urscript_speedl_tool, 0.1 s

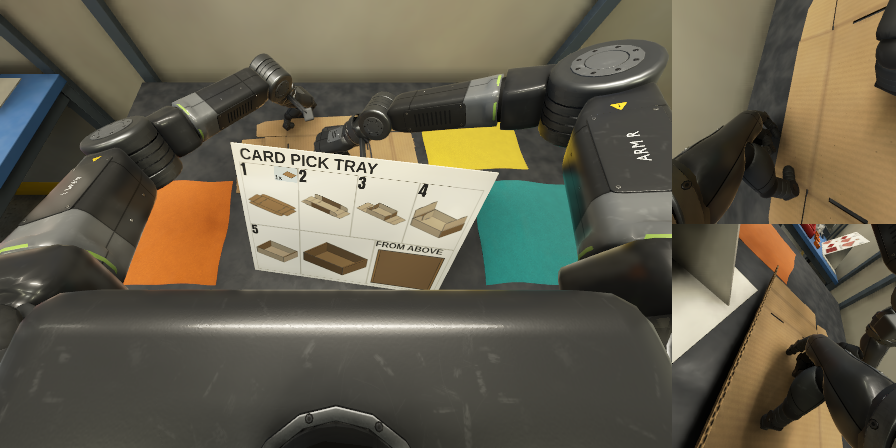R -15 560 417, 1 99 15, -99 -1 14, 71, tips 15 -13 122, 15 102 124, 6 43 74, -10 41 66, -21 39 60. L -115 564 574, -26 96 7, -63 -12 -77, 29, tips 16 -17 107, 16 -77 108, 6 -44 74, -10 -40 66, -22 -39 59. Base. Head 0 66. Camera 574, 0 92 39, 100 0 0

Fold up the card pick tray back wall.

speedl(in_tool([0.000, 0.000, 0.000, 0.00, 0.00, 0.00]), a=5) # right
rq_move(106) # right
set_thumb([0.000, 0.000, 0.000]) # right
set_index([0.000, 0.000, 0.000]) # right
set_middle([0.000, 0.000, 0.000]) # right
set_ring([0.000, 0.000, 0.000]) # right
set_little([0.000, 0.000, 0.000]) # right
speedl(in_tool([0.000, 0.000, 0.000, 0.00, 0.00, 0.00]), a=5) # left
rq_move(218) # left
set_thumb([0.000, 0.000, 0.000]) # left
set_index([0.000, 0.000, 0.000]) # left
set_middle([0.000, 0.000, 0.000]) # left
set_ring([0.000, 0.000, 0.000]) # left
set_little([0.000, 0.000, 0.000]) # left
set_base([0.000, 0.000, 0.00])
set_head([0.00, 0.00])
